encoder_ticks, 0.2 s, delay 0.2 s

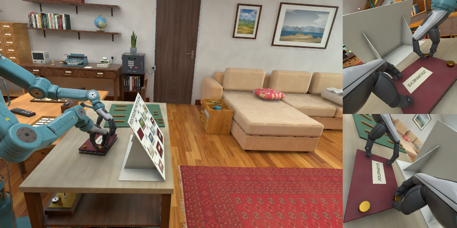R joints 39 34 -58 101 19 -67 50, 492 -149 841, -1 0 -100, 99 15 -1, 9, tips 16 35 124, 24 59 125, 6 59 125. L joints 49 2 -36 48 63 -58 -30, 552 -7 842, -21 -27 -94, -66 74 -6, 59, tips 18 -10 124, 21 -83 125, 5 -84 125. Torso joints 359. Base. Camera 293 -1109 1388, 49 79 -36, 86 -51 6
2489,2439,1385,3201,2266,1291,2616,9,16,35,124,24,59,125,6,59,125,2609,2073,1637,2595,2762,1390,1707,59,18,-10,124,21,-83,125,5,-84,125,359,0,0,2048

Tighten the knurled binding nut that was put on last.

2453,2213,1469,3092,1992,907,3031,0,17,50,119,22,51,123,6,51,122,2606,2072,1637,2586,2762,1395,1699,59,15,-10,124,21,-84,125,4,-83,125,359,0,0,2048
